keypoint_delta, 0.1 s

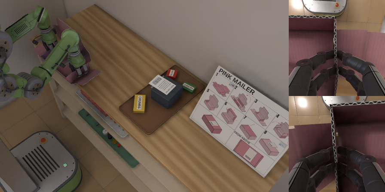R -346 1224 1077, 1 100 0, -70 0 71, 0, tips 18 -8 146, 18 7 146, -18 6 145, -18 -8 145. L -510 1208 1227, 1 100 0, -72 0 70, 0, tips 19 5 146, 18 -9 146, -18 -6 146, -18 8 146. Base. Camera 2110, 0 80 60, 100 0 0

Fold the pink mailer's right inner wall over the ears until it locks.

R501506500500500495494500502t500498500i500502500m500501500r500500500 L501501501497499502503499496t500490496i500514493m500513493r500485493 B500500500
